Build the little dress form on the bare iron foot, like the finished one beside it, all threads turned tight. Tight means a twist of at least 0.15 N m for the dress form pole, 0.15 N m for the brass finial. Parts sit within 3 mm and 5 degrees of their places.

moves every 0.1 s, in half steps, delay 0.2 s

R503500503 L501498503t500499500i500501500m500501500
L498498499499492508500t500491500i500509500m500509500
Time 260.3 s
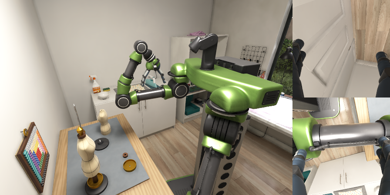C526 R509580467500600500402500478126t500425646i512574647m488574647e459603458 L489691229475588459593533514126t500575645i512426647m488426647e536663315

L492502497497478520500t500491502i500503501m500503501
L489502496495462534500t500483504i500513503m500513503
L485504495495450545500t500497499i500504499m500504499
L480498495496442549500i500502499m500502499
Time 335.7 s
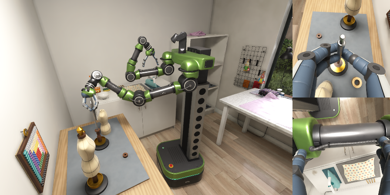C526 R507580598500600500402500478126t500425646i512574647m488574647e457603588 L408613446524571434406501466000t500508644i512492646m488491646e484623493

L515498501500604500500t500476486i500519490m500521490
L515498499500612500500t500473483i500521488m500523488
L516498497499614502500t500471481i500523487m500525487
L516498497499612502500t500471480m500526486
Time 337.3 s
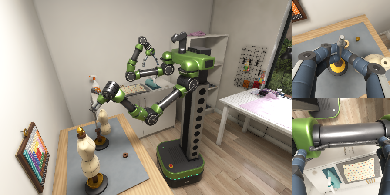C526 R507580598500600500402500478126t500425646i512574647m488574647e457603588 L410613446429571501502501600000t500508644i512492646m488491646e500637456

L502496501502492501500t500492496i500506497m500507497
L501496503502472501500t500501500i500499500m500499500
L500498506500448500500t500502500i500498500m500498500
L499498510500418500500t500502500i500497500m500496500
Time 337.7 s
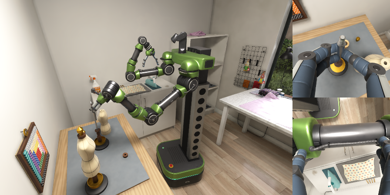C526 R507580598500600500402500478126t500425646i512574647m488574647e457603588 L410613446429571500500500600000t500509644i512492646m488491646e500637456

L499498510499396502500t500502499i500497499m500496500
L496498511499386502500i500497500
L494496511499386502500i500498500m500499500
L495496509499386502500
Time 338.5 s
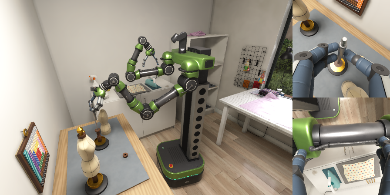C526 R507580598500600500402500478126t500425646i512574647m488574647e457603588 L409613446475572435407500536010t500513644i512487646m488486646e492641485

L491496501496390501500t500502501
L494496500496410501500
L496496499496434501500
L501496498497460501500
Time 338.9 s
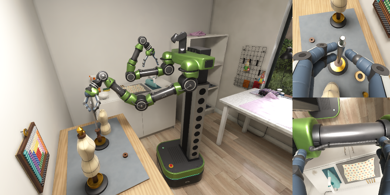C526 R507580598500600500402500478126t500425646i512574647m488574647e457603588 L408613446515571432402500479013t500516646i512485647m488485647e486629492

hold
hold
hold
hold
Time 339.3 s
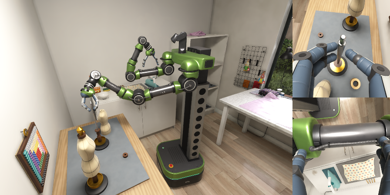C526 R507580598500600500402500478126t500425646i512574647m488574647e457603588 L408613446531571436410500457014t500516646i512485647m488485647e482617493

L503500499500502500500t500496500i500505500m500505500
L503500499500504500500t500495500
Lt500495500i500506500m500506500
L504498499500506500500t500495500i500506500m500503500
Lt500495500i500506500m500501500
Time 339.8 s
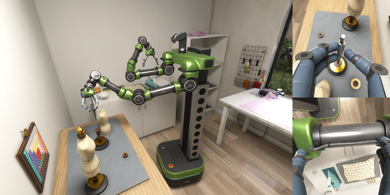C526 R507580598500600500402500478126t500425646i512574647m488574647e457603588 L408613446530571436409500458006t500512646i512489647m488488647e482617493

L503498499500506500500t500499500i500502499m500503499
Lt500488494i500510495m500512495
L504498499500508500500t500476485i500519489m500522489
L506498500500520500500t500469478i500526484m500528484
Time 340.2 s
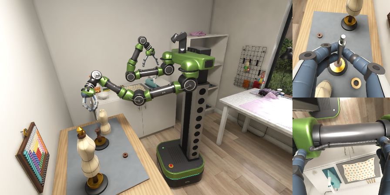C526 R507580598500600500402500478126t500425646i512574647m488574647e457603588 L408613446528571435408500460003t500510646i512491648m488489647e482618493

L508498501500538500500t500471480i500525485m500527485
L509498503500564500500i500525486
L512498502500588500500
L515498501499604502500i500524487
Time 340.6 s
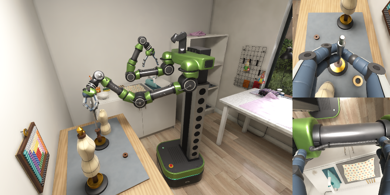C526 R507580598500600500402500478126t500425646i512574647m488574647e457603588 L408613446516571431402500478000t500508644i512493646m488491646e485626492

L515498499499612502500
L515498499499614502500
L514498496497614501500
L515498494499612502500
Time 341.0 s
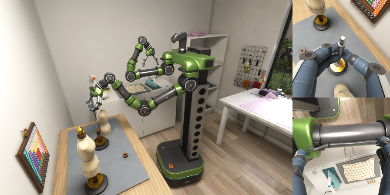C526 R507580598500600500402500478126t500425646i512574647m488574647e457603588 L409613447473571435408500539000t500508644i512494646m488491646e493641484

L513498492499612502500
L511498491500612500500
L510498489500612500500
L510498489502602501500
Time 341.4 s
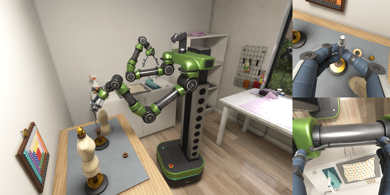C526 R507580598500600500402500478126t500425646i512574647m488574647e457603588 L409613446442571459443501582000t500508644i512494646m488491646e498644473

L508498490502584501500
L506498494502554501500
L506498496502528501500
hold
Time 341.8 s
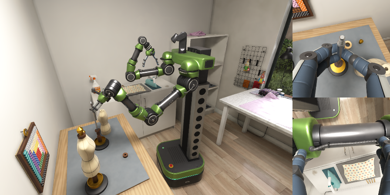C526 R507580598500600500402500478126t500425646i512574647m488574647e457603588 L410613446429571495494501600000t500508644i512494646m488491646e500639459

hold
L503498499
hold
Lt500485492i500512494m500514494
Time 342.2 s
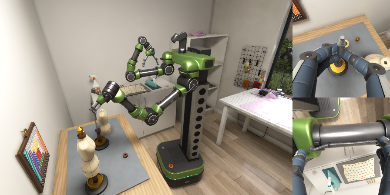C526 R507580598500600500402500478126t500425646i512574647m488574647e457603588 L410613446429571501502500600000t500508644i512494646m488491646e500637456

L502496501500498500500t500499500i500501500m500501500
L502496501500484500500t500501500i500499500m500498500
L502496505500460500500t500502500i500497500m500497500
L502498507500432500500t500502499i500496499m500496500
L499498510499406502500t500502499m500496500
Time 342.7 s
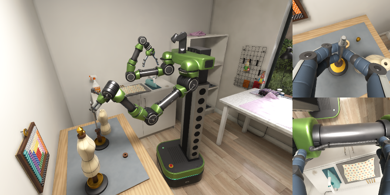C526 R507580598500600500402500478126t500425646i512574647m488574647e457603588 L410613446430571496494500600004t500512645i512492647m488489646e500638458

L496498511499390502500i500497500m500498500
L494498513499386502500
L494496511499386502500i500499500
L495496509499386502500i500497500m500499500
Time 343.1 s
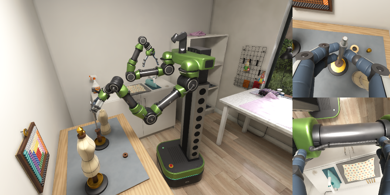C526 R507580598500600500402500478126t500425646i512574647m488574647e457603588 L409613446440571463448500585009t500514644i512489646m488486646e499643467

L494496506499384502500t500501501
L492496506497380501500t500502501
L490496505497380501500
L490496503496384501500
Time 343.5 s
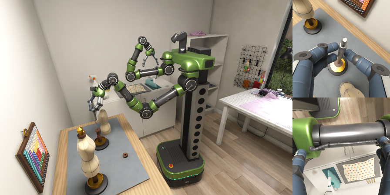C526 R507580598500600500402500478126t500425646i512574647m488574647e457603588 L409613446475572435407500536011t500514645i512486646m488486646e493642483

L491496501496400501500
L496496499496420499500
L499496497497446501500
hold
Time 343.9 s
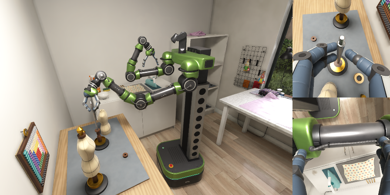C526 R507580598500600500402500478126t500425646i512574647m488574647e457603588 L408613446523571433405500468013t500515645i512486646m488485646e483622493

hold
L504498499500498500500
hold
hold
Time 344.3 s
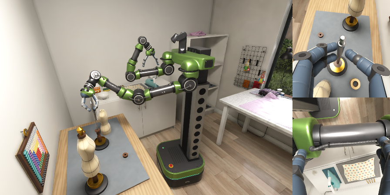C526 R507580598500600500402500478126t500425646i512574647m488574647e457603588 L408613446531571436410500456013t500515645i512486646m488485646e482616493

L504500501500502500500t500497500i500503500m500503500
L504500501500504500500t500496500i500504500m500504500
Li500504500
L504498501500506500500t500496500i500504500m500504500
Lt500496500i500504500m500504500
L504498499500506500500t500496500i500505500m500499500
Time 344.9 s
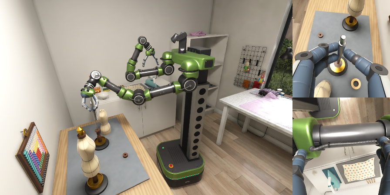C526 R507580598500600500402500478126t500425646i512574647m488574647e457603588 L408613446530570436409500458007t500512645i512489646m488488646e482617493

L504498499500506500500t500495498i500504498m500504498
L504498499500508500500t500483490i500513493m500514493
L506498500500520500500t500473482i500522488m500523488
L508498503500538500500t500471480i500524486m500524487
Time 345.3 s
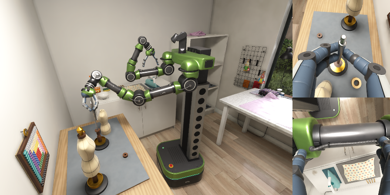C526 R507580598500600500402500478126t500425646i512574647m488574647e457603588 L408613446528570435408500461003t500510646i512491647m488489646e482619493

L509498503500564500500i500523487
L513498505500588500500m500524488
L514498503499604502500t500473482
L516498501499612502500
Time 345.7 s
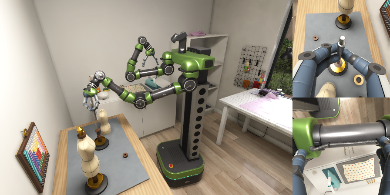C526 R507580598500600500402500478126t500425646i512574647m488574647e457603588 L408613446515571431402500479000t500508643i512493645m488491645e485627493

L516498497499612502500
L514498496499612502500
L513500494499612502500
L513500494500612500500
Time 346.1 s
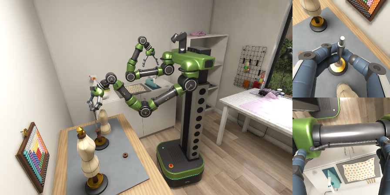C526 R507580598500600500402500478126t500425646i512574647m488574647e457603588 L409613447468571437411500546000t500508643i512493645m488491645e494643481

L513500492500614500500
L511498491502612501500
L510498491504602501500
L508498490504584501500
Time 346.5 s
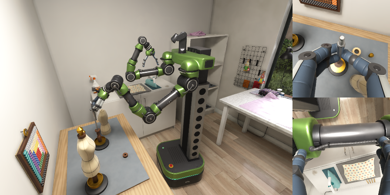C526 R507580598500600500402500478126t500425646i512574647m488574647e457603588 L410613447439571463449501586000t500508643i512493645m488491645e499644469

L506498494502554501500
L505498498502528501500
hold
hold
